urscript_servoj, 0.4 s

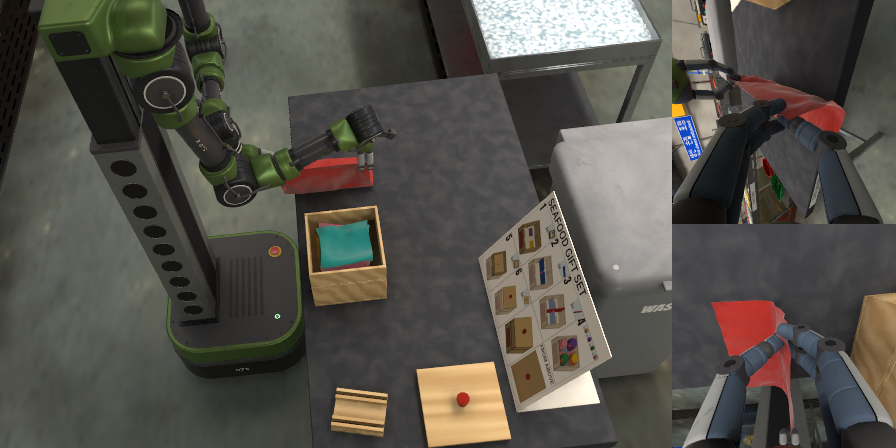R joints -14 6 101 37 -95 111, 485 -59 126, 0 -3 -100, 1 -100 3, 0, tips 0 -7 146, 12 1 147, -12 2 148. L joints -83 -18 117 -16 -95 77, 260 -50 123, 83 -6 -56, -55 4 -83, 0, tips 0 1 145, 12 -6 148, -12 -3 146. Torso joints 717. Base. Camera 404 -1271 1566, -1 58 -81, 99 -8 -7
servoj([-0.2367, 0.1049, 1.7572, 0.6521, -1.6597, 1.9299]) # right
rq_move(255) # right
set_thumb([0.000, -0.007, 0.146]) # right
set_index([0.012, 0.001, 0.147]) # right
set_middle([-0.012, 0.002, 0.148]) # right
servoj([-1.4480, -0.3225, 2.0457, -0.2798, -1.6578, 1.3415]) # left
rq_move(255) # left
set_thumb([0.000, 0.001, 0.145]) # left
set_index([0.012, -0.006, 0.148]) # left
set_middle([-0.012, -0.003, 0.146]) # left
set_torso([0.717])
set_base([0.000, 0.000, 0.0000])

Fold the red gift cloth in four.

servoj([-0.3474, 0.1382, 1.6701, 0.5810, -1.5721, 1.9855]) # right
set_thumb([0.000, 0.008, 0.138]) # right
set_index([0.012, -0.010, 0.141]) # right
set_middle([-0.012, -0.011, 0.141]) # right
servoj([-1.3955, -0.4251, 2.0814, -0.2388, -1.5957, 1.3180]) # left
set_thumb([0.000, -0.012, 0.138]) # left
set_index([0.012, 0.007, 0.141]) # left
set_middle([-0.012, 0.007, 0.141]) # left
set_base([0.000, 0.000, 0.0001])
